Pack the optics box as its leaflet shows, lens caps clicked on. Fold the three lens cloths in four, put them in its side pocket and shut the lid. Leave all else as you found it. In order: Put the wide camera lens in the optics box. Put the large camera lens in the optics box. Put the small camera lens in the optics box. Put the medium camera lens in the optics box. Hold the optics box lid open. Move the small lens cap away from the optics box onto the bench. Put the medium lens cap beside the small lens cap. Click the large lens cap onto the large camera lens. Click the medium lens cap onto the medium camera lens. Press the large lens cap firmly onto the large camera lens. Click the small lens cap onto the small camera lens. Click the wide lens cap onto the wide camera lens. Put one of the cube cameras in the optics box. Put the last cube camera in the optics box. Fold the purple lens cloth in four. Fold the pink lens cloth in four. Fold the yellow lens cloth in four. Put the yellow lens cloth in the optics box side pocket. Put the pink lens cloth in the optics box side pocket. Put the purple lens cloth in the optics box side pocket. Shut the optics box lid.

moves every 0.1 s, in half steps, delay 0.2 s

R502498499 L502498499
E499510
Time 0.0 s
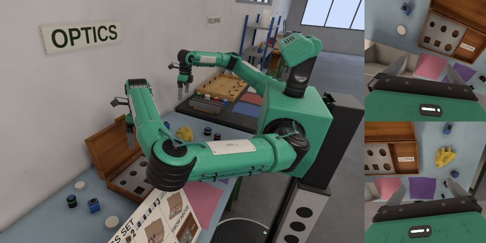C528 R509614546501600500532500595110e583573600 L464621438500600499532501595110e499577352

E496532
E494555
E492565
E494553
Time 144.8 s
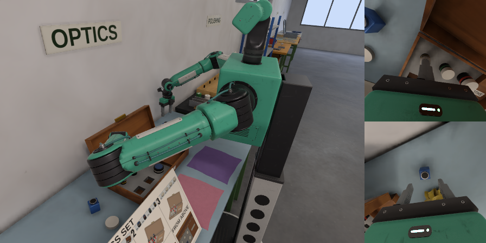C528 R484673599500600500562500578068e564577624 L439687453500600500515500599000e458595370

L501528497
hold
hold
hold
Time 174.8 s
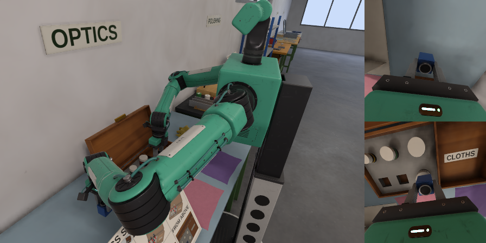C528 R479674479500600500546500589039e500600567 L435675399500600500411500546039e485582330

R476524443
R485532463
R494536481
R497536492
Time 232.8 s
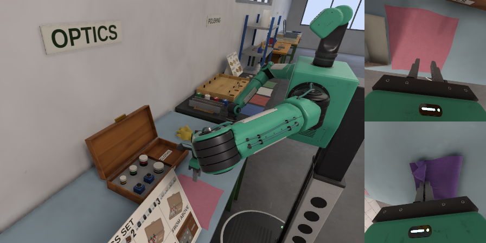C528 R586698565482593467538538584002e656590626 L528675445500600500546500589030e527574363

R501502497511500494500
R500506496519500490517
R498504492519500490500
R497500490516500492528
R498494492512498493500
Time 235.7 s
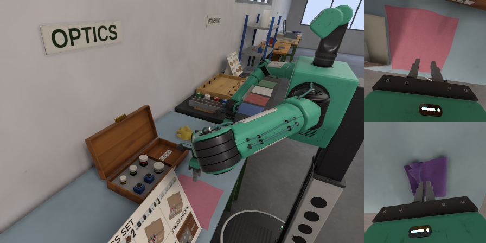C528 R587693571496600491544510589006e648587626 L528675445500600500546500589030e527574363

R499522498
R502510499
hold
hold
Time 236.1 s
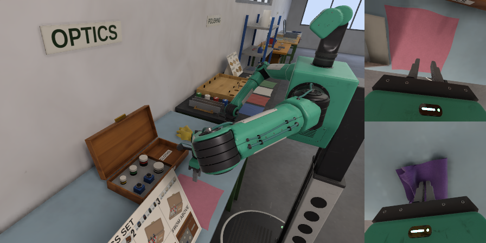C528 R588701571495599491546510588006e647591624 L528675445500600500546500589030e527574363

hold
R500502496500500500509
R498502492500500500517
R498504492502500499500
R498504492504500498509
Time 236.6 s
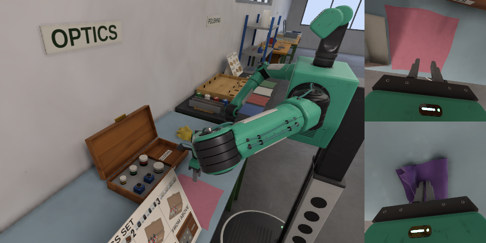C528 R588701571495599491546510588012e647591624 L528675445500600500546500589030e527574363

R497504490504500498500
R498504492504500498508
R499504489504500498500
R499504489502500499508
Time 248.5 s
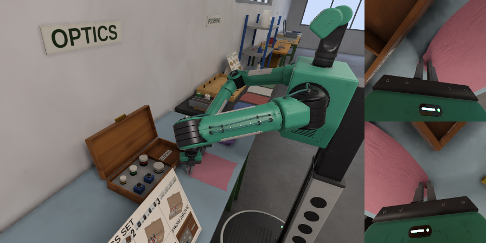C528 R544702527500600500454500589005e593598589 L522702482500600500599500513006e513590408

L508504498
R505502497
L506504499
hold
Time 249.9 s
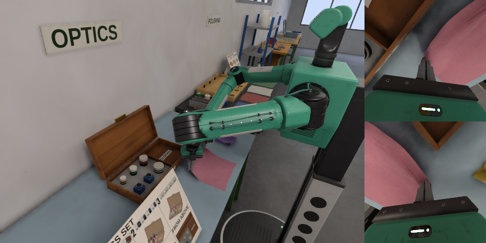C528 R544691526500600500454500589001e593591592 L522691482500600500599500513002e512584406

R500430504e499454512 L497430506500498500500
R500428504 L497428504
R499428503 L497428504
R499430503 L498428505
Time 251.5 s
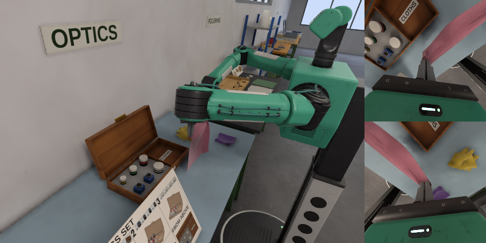C528 R541642529500600500456500590001e597562600 L518642486500600500599500514002e513558398

hold
hold
hold
hold
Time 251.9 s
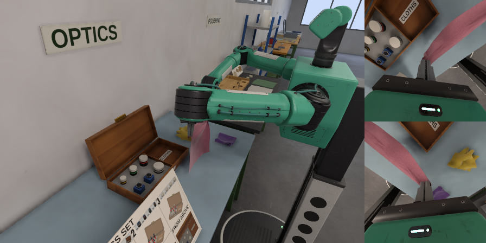C528 R541642529500600500456500590001e597562600 L518642486500600500599500515002e513558398

hold
hold
R497502504 L496502505
R490504507 L490504507
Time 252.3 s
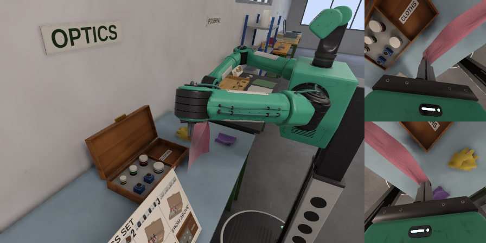C528 R541642529500600500456500590001e597562600 L518642486500600500599500515002e513558398

R488508507 L490506507
R495510503 L496510505
R508512498 L505512497
R520514491 L518514491
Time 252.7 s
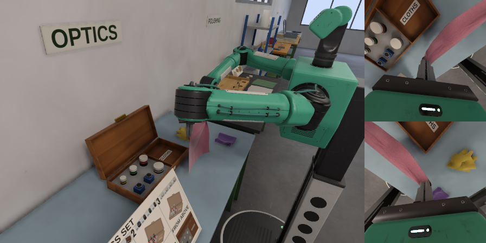C528 R539643530500600500456500590001e596563599 L516643487500600500599500515002e512558399

R533518485 L534518482
R543520479 L543520479
R546524476 L547524478
R548530475 L548530475e501512497
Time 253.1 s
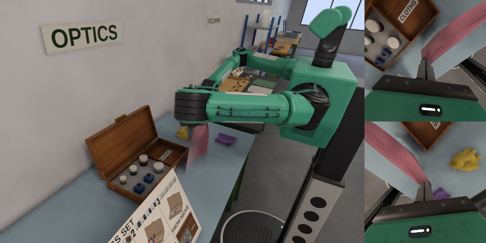C528 R543647528500600500456500590001e596565600 L519647485500600500599500515002e512560398

R546536476 L548536475
R549540477 L549540477
R549544477e494522492 L549542477
R547544477e492524489 L549544477
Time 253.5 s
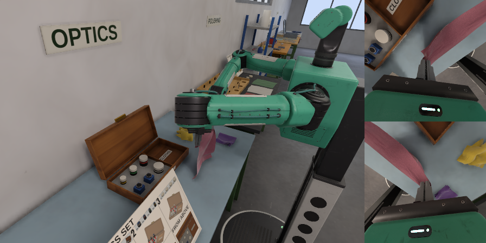C528 R552654523499600500456500590001e596569599 L529654480500600501599500515002e513563396

R548546475 L546546476
R549548477 L546548476
R547548477 L549548477
R548548475 L549548477
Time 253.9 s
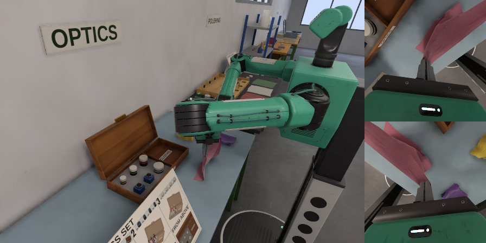C528 R563664518499600500456500590001e595575598 L540664475500600501599500515002e513570395

R548548475 L548548475
R547548477 L546546476
R547546477 L545544478
R545540478 L543540479
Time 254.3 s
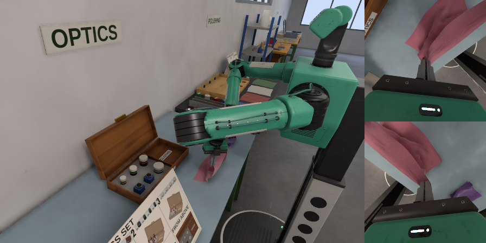C528 R573675512500600500456500590001e594583595 L550675470500600501599500515002e513578395

R540534481 L540534481498500501500
R532526483 L534526482
R519514490 L519514490
hold
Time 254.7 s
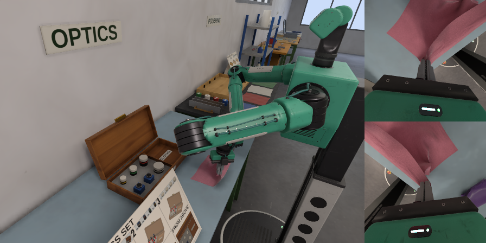C528 R582685508499600500456500590001e593592592 L559685465500600500599500515002e514587396

L503498501
hold
L503498501
hold
R501498502 L501498502
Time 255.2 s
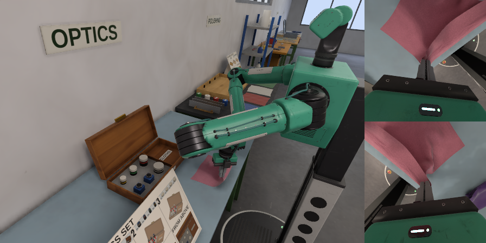C528 R584686506499600500456500590001e593594591 L561686464500600500599500515002e515589396

R495496503502500504500 L493496504502500504500
R488494507504500507500 L483494507504500507500
R475492513506500511500 L473492512507500512500e498490501
R464492517507500514500 L463492520507500514500e496488502
R457496521508502516500 L456494523508502516500e498492501
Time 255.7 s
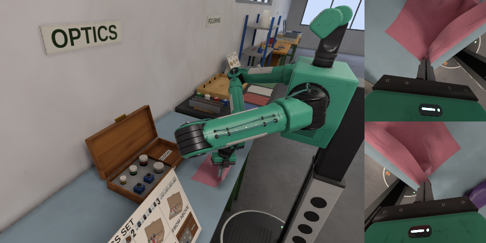C528 R582686507496600502456497590001e593594591 L558686465496600502599503515002e515588396

R452500525509502518500 L451500523509502518500e499496503
R450506526509500518500 L451506523509500518500
R454510524508500516500 L454512524508500516500
R458516522508500516500 L458518522508500516500
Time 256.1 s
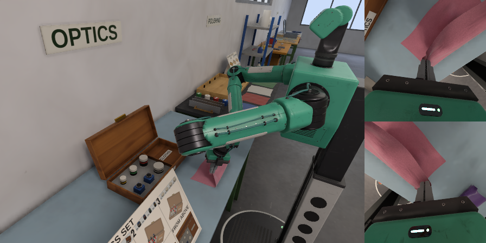C528 R572686512484598508458485589001e592591590 L548686470484598509598514514002e514586396

R461522521508500516500 L460522519508500516500
R467526515507500514500 L467524515507500514500
R474526511506500511500 L475526513506500511500
R481526508502500508500 L482526509504500507500
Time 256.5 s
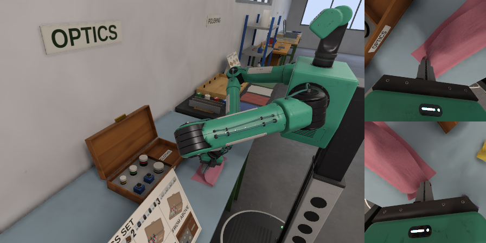C528 R562690517473595515460475588001e591592589 L538690474473595514596525516002e515589397

R488526507501502506500 L488524507501500506500
R495522503 L494522501
R498516501 L497518499
R500510500 L502510499500502500500
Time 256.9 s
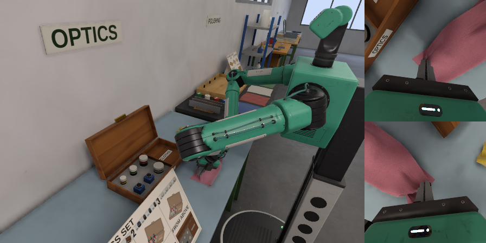C528 R558696518468593517462471588001e591596587 L534696476468593516594529516002e515593398

hold
L503498501500500500500
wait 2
R501474502500496496500 L499474503498500496500
R497452504497492490500 L497452504496500493500
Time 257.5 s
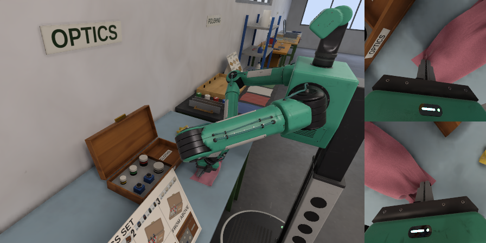C528 R557698518468593517462471588001e591598586 L534698476468593516594529516002e516595399

R494442506497492490500 L495442503495502491500
R495440507497492490500 L493440504494502489500
R494438506497492490500 L494436506494500489500
R494434506495492491500 L494434506494500492500
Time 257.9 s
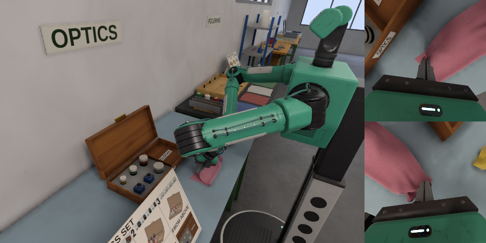C528 R556690519472595514457475587001e590590589 L533690476473595515596525514002e514588398

R492432506497492490500 L491432505494502492500
R490430507497492490500 L489430506495502491500
R490432507496490488500 L492430506495500491500
R490432507496490488500 L492430506494500489500e497448499
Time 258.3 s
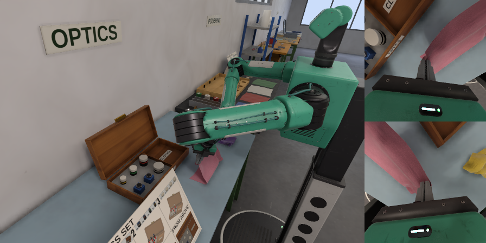C528 R554676520479597510450480584001e591578592 L530676477480597511597519513002e513577396

R491432509497492490500e507474505 L490432507494502489500e500448500
R491434509497492490500 L490436507495502491500
R491440509495492491500e507454505 L491440505494502492500
R490444507495492491500e507458505 L491444505494500492500
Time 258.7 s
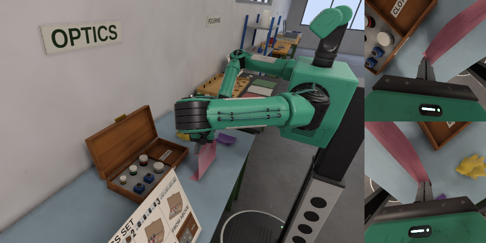C528 R551661522486599506443487581001e593567596 L528661479487599507599512512002e513565395

R494450506497492490500e507476505 L493450504495500491500
R496454505497492490500e507478505 L496454505495502491500
R496462505497492490500 L496460505495502491500
R496468505497492490500 L497468504495500491500
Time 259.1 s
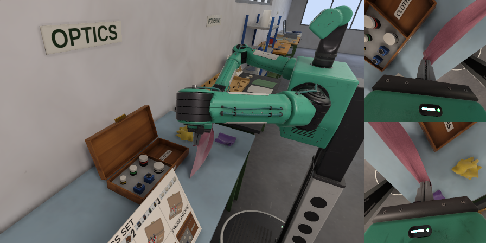C528 R549649523493600502437494577001e595559597 L525649480494600503599506511002e514558394

R499482503 L498480501497500495500
R501494502499498498500
hold
L503500501
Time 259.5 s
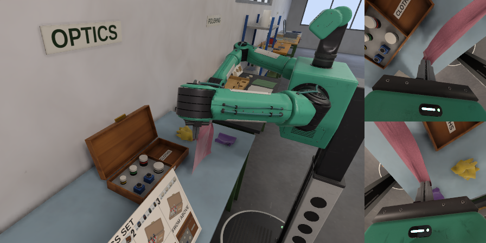C528 R548642524500600500433500574001e596556598 L524642480500600501600500510002e514555393

hold
hold
hold
hold
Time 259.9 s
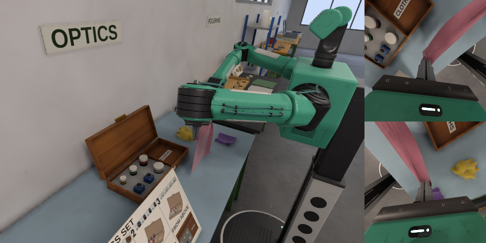C528 R548642524500600500433500574001e596556598 L524642480500600501600500510002e514555394

hold
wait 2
R501500502 L500498500
R490502507 L489500506
R478504514 L476504515
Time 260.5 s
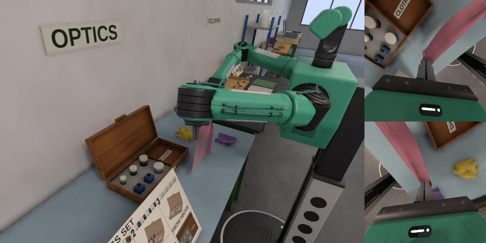C528 R548642524500600500433500574001e596556598 L524642480500600501600500510002e514555394

R471506518 L471506518
R471508518 L471508518
R480510513 L480510513e495502521
R490512507 L490512507
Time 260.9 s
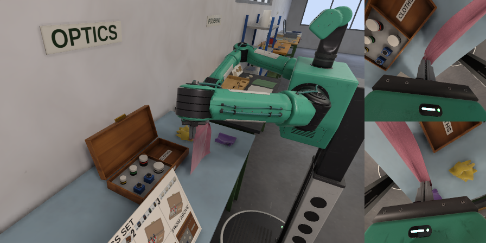C528 R543643527500600500432500574001e595558597 L519643483500600500600500510002e513556396

R504514500 L504514500
R519516492 L518516491
R532516483 L532516483
R542518478 L541518479
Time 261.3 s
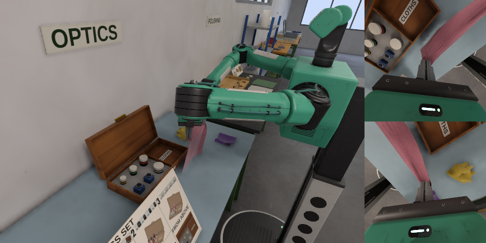C528 R540646528500600500433500574001e594560597 L516647485500600500600500510002e513557398

R549522477 L549522477
R550528476 L552526475
R550534476 L552534475
R552540475 L550540474499500498500
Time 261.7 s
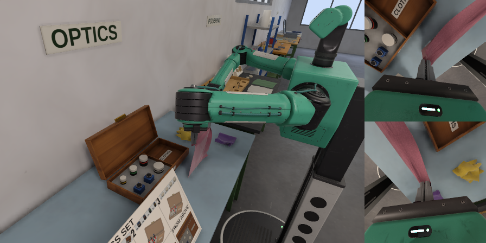C528 R548651524500600500433500574001e594562597 L524651480500600501600500510002e513559395

R552542475 L551542473e499520503
R552546475 L552544475e498522505
R552546475e490532485 L552546475
R552548475e489534483 L552548475e499538503
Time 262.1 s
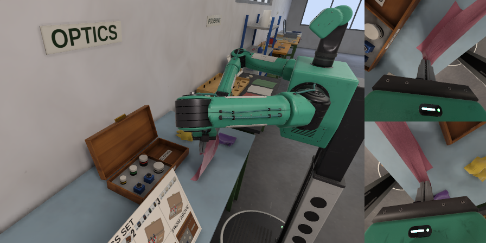C528 R559660518500600500433500574001e593567596 L536660474500600500600499510002e513564394

R551548473e489538483 L550548474
R552548475 L550548474
R549546477 L549546477
R549548477 L549548477
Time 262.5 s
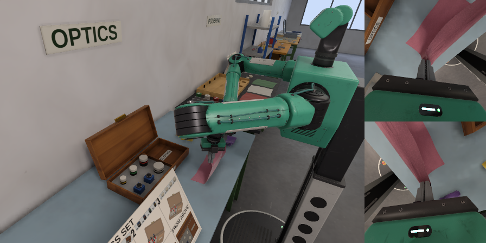C528 R570671512500600500433500574001e591575593 L547671469501600500600499510002e513572394

R545546478 L546544476
R542542478 L545540478
R541536479 L542536480
R535528484 L534530482498500501500e509540495
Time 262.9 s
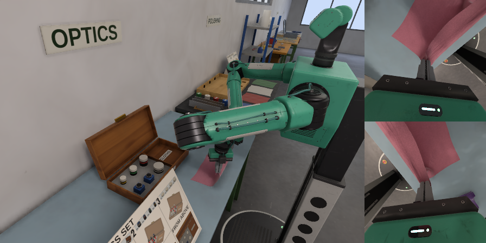C528 R580681507500600500433500574001e589585589 L557681463501600500600499510002e514581395

R522516491 L519516490
R510506497 L508504498
hold
hold
